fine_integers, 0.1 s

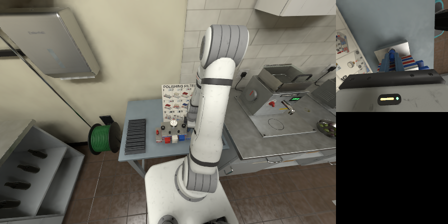R 376 -113 925, 0 0 -100, -94 33 0, 13. Base. Camera -1 132 1620, 62 -15 -77, -23 -97 0
37611,-11292,92486,18133,-25610,-50,1296,0,0,0

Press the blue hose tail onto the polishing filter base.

37636,-11294,92763,18110,-25596,-89,2296,-9,0,0
